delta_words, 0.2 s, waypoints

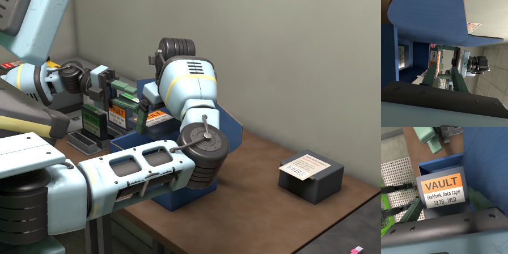R -72 564 1213, -22 94 25, 73 -1 69, 101. L -142 533 1290, 84 7 -54, -2 -99 -15, 36. Base. Camera 733, 1 43 90, 100 -2 0

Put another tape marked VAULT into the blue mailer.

R right 5 down 44 away 1 tipaway 0 close 10 L left 12 away 19 tipaway 8 cw 6 B500500500
